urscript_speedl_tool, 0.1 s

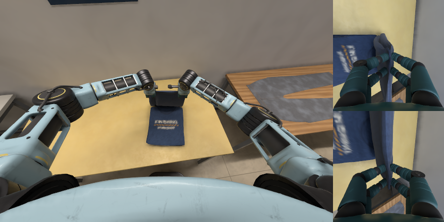R 99 540 493, 0 88 48, 0 -48 88, 3, tips 18 -10 128, 19 9 128, -19 9 129, -19 -8 128. L -97 542 494, 0 88 47, 2 -47 88, 0, tips 19 11 128, 19 -6 127, -19 -8 128, -19 10 129. Base. Head 0 57. Camera 832, 0 84 54, 100 0 0

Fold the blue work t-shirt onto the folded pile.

speedl(in_tool([-0.001, -0.069, 0.015, 0.05, -0.03, -0.01]), a=5) # right
rq_move(255) # right
set_thumb([0.000, 0.000, 0.000]) # right
set_index([0.000, 0.000, 0.000]) # right
set_middle([0.000, 0.000, 0.000]) # right
set_ring([0.000, 0.000, 0.000]) # right
speedl(in_tool([0.005, -0.069, 0.017, 0.00, 0.00, 0.00]), a=5) # left
rq_move(255) # left
set_thumb([0.000, 0.000, 0.000]) # left
set_index([0.000, 0.000, 0.000]) # left
set_middle([0.000, 0.000, 0.000]) # left
set_ring([0.000, 0.000, 0.000]) # left
set_base([0.000, 0.000, 0.00])
set_head([0.00, 0.00])
